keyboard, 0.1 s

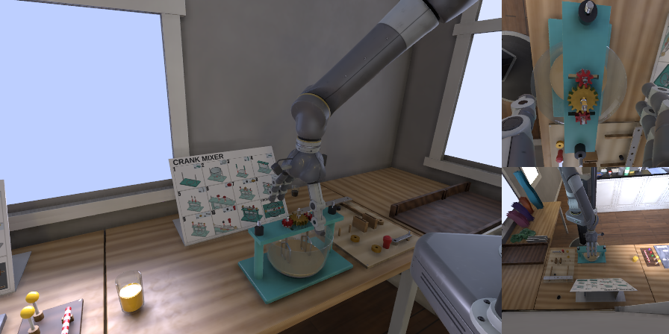R 134 346 662, -4 100 9, -46 -10 88, 152, tips 0 -88 178, 30 91 177, 0 88 179, -30 124 157. Base. Camera 1342, 0 32 95, 100 -1 0

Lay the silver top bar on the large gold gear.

> r3 thumb 0 4 0 index 0 -4 0 middle 0 -4 0
